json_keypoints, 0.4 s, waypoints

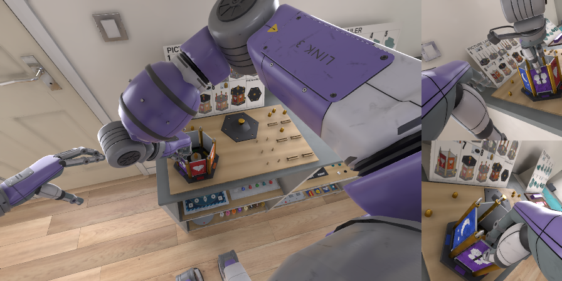R 377 -30 943, -6 -7 -100, 48 -88 4, 0, tips 15 39 124, 23 54 125, 6 52 125, -10 43 56. L 366 207 994, 12 -45 -88, -67 62 -40, 96, tips 15 12 123, 21 -106 124, 4 -106 125, -13 -107 122. Base. Head -21 55. Camera 99 -26 1401, 54 -20 -82, -35 -94 0
{"right": {"points": [384.3, -20.9, 1062.1, 372.1, -21.1, 942.3, 381.7, -38.6, 943.0], "thumb": [15.0, 38.7, 124.3], "index": [23.2, 53.8, 125.3], "middle": [6.4, 52.1, 125.4], "ring": [-10.0, 43.2, 55.6]}, "left": {"points": [352.1, 261.0, 1099.7, 326.9, 242.5, 970.1, 405.1, 170.8, 1017.0], "thumb": [15.0, 12.0, 123.1], "index": [21.1, -105.7, 124.2], "middle": [4.0, -106.2, 125.3], "ring": [-12.5, -106.9, 121.5]}, "base": [0.0, 0.0, 0.000], "head": [-0.359, 0.956]}

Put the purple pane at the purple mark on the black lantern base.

{"right": {"points": [384.5, -20.8, 1061.3, 370.8, -18.1, 941.4, 383.4, -41.2, 942.3], "thumb": [14.9, 35.4, 124.6], "index": [23.4, 58.0, 125.4], "middle": [6.5, 54.9, 125.7], "ring": [-10.0, 43.3, 55.6]}, "left": {"points": [352.2, 261.1, 1099.5, 326.9, 242.6, 969.9, 405.1, 170.9, 1016.9]}, "base": [0.1, 0.0, 0.000]}
